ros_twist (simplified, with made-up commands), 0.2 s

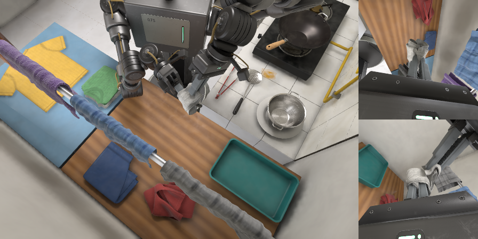R 532 183 1147, 66 75 0, 17 -14 98, 4. L 517 194 1192, 38 -34 -86, 65 -57 50, 7. Base. Camera 841 224 1751, -37 -9 -93, -22 98 -1

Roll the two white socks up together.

right_twist: {linear: {x: 0.000, y: 0.000, z: 0.000}, angular: {x: 0.02, y: 0.00, z: 0.01}}
right_gripper: {position: 0.000}
left_twist: {linear: {x: -0.003, y: 0.003, z: -0.003}, angular: {x: 0.00, y: 0.00, z: 0.00}}
left_gripper: {position: 0.006}
cmd_vel: {linear: {x: 0.000, y: 0.000}, angular: {z: 0.00}}
